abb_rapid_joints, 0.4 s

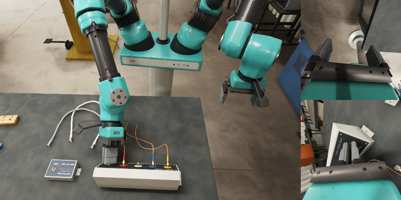R joints -12 55 83 57 -20 169, 807 -90 65, 81 8 -58, -43 -60 -68, 8. L joints -2 26 112 -28 46 22, 566 314 149, 0 0 -100, 0 -100 0, 94. Camera 1048 82 633, -67 -10 -74, -14 99 -1
T_ROB_R: MoveAbsJ [-11.7,54.6,83.3,56.8,-19.8,168.7], vmax, fine, tool0;
T_ROB_R: g_MoveTo 8.1;
T_ROB_L: MoveAbsJ [-1.5,26.1,112.2,-28.4,46.0,22.2], vmax, fine, tool0;
T_ROB_L: g_MoveTo 94.0;

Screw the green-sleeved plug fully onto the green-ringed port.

T_ROB_R: MoveAbsJ [-11.7,54.6,83.2,57.0,-20.0,167.5], vmax, fine, tool0;
T_ROB_R: g_MoveTo 18.1;
